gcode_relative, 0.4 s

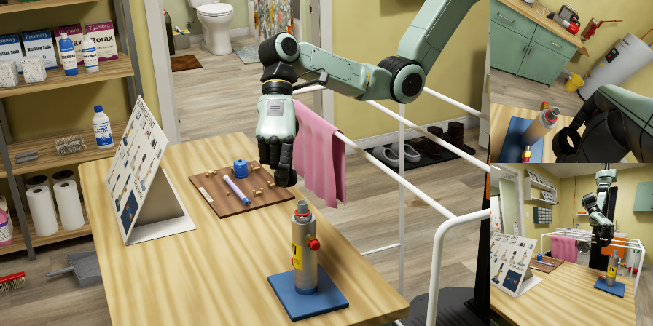R 694 171 267, 1 -1 -100, 49 87 0, 26, tips 19 25 148, 19 87 150, 8 54 76, -14 51 68. Camera 1108 1253 830, -26 -87 -42, -94 32 -8

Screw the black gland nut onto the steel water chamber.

G91 G1 X-6.6 Y62.9 Z-1.3 A-0.1 B0.0 C16.4 S10.7
